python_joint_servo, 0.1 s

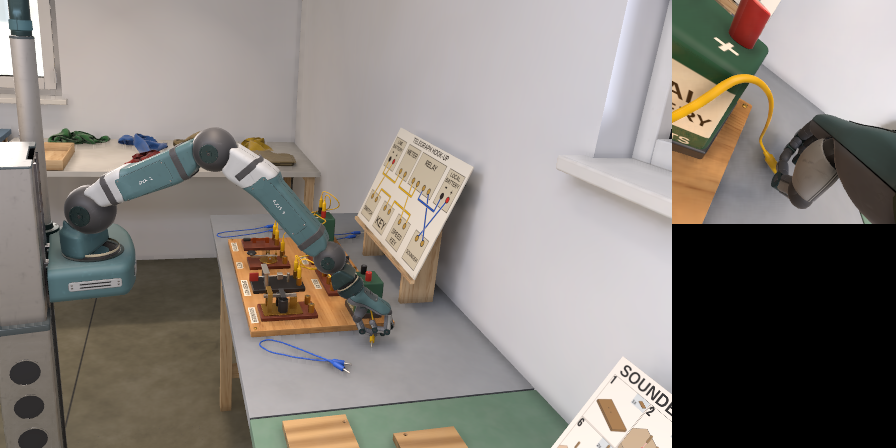R joints 28 54 82 5 -1, 673 -315 18, 2 -2 -100, 88 -47 3, 0, tips 17 40 107, 19 54 108, 7 43 74. Torso joints 649. Base. Camera 38 -1443 755, 39 86 -33, 92 -39 7
arm.servo_j([0.496, 0.939, 1.438, 0.086, -0.012])
arm.gripper.move(0.000)
arm.move_thumb(0.017, 0.040, 0.107)
arm.move_index(0.019, 0.054, 0.108)
arm.move_middle(0.007, 0.043, 0.074)
torso.move(0.649)
base.move(0.000, 0.000, 0.000)

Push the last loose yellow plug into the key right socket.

arm.servo_j([0.501, 0.885, 1.449, 0.130, -0.016])
arm.gripper.move(0.009)
arm.move_thumb(0.017, 0.029, 0.108)
arm.move_index(0.018, 0.066, 0.108)
arm.move_middle(0.006, 0.044, 0.074)
